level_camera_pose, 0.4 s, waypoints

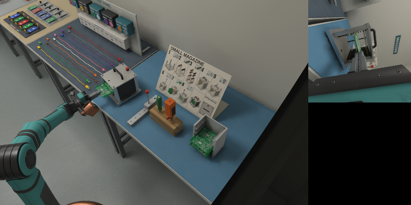R -416 1041 990, 79 0 61, 0 -100 0, 0. Base. Camera 1142, -6 76 65, 100 8 0
R396760498579500561500400500000 B500500500

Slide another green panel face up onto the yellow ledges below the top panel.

R409760507580500560500400500000
